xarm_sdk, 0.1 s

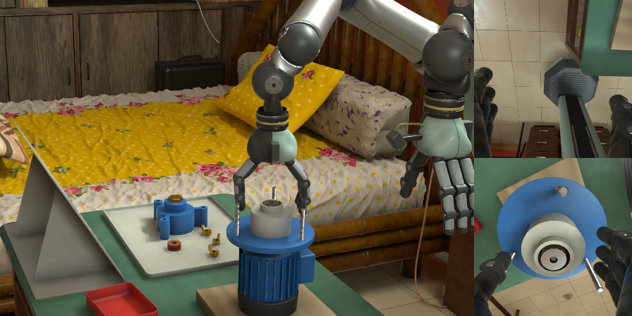R 581 -101 242, -2 1 -100, -95 30 2, 97, tips 0 -58 145, 23 56 147, 0 57 147, -23 56 147. L 449 214 338, 0 0 -100, 0 -100 0, 126, tips 0 76 145, 23 -74 147, 0 -74 147, -23 -74 147. Base. Camera 1162 1165 781, -36 -88 -31, -93 37 2
right.set_servo_cartesian([581.0, -100.7, 242.3, 178.6, 0.0, -107.5])
right.set_gripper_position(654)
right.move_thumb(0.0, -58.0, 145.0)
right.move_index(23.0, 56.0, 146.7)
right.move_middle(0.0, 56.7, 146.8)
right.move_ring(-23.0, 56.0, 146.9)
left.set_servo_cartesian([448.6, 213.5, 338.4, 180.0, 0.2, 0.0])
left.set_gripper_position(850)
left.move_thumb(0.0, 75.7, 144.9)
left.move_index(23.0, -74.0, 146.6)
left.move_middle(0.0, -74.0, 146.6)
left.move_ring(-23.0, -74.0, 146.6)
base.move(0.0, 0.0, 0.0)

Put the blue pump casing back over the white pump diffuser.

right.set_servo_cartesian([581.1, -100.5, 245.4, 178.6, 0.0, -107.5])
right.set_gripper_position(659)
right.move_thumb(0.0, -59.5, 144.8)
right.move_index(23.0, 56.6, 146.7)
right.move_middle(0.0, 57.5, 146.7)
left.set_servo_cartesian([448.6, 213.5, 338.3, 180.0, 0.2, 0.0])
